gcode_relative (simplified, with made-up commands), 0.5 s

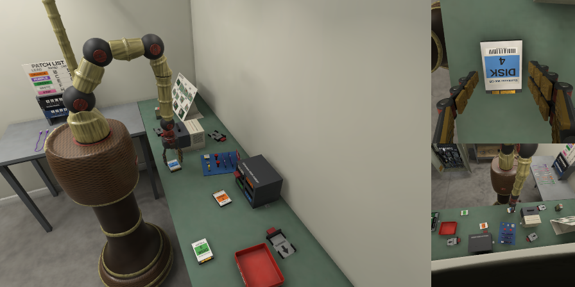R 380 139 52, -1 0 -100, 94 34 -1, 80. Base. Camera 519 -1020 1036, 9 79 -60, 99 -13 -2

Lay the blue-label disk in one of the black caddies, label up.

G91 G1 X-1.2 Y-0.3 Z-17.0
